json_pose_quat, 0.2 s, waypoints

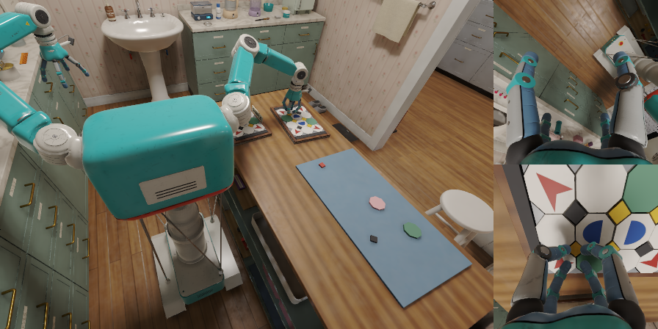R 270 -681 49, -1 1 -100, -64 77 1, 24, tips 0 -19 123, 19 0 123, 0 19 123, -19 0 123. L 499 282 274, 0 0 -100, 0 -100 0, 126, tips 0 73 123, 73 0 123, 0 -73 123, -73 0 123. Base. Camera -598 10 768, 60 -32 -74, -41 -91 6
{"right": {"position": [0.270, -0.681, 0.049], "rotation": [0.001, 0.342, -0.940, -0.004], "gripper": 0.024, "thumb": [0.000, -0.019, 0.123], "index": [0.019, 0.000, 0.123], "middle": [0.000, 0.019, 0.123], "ring": [-0.019, 0.000, 0.123]}, "left": {"position": [0.499, 0.282, 0.274], "rotation": [0.000, 1.000, 0.000, -0.001], "gripper": 0.126, "thumb": [0.000, 0.073, 0.123], "index": [0.073, 0.000, 0.123], "middle": [0.000, -0.073, 0.123], "ring": [-0.073, 0.000, 0.123]}, "base": [0.000, 0.000, 0.000]}

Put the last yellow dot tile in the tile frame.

{"right": {"position": [0.269, -0.681, 0.049], "gripper": 0.025}}
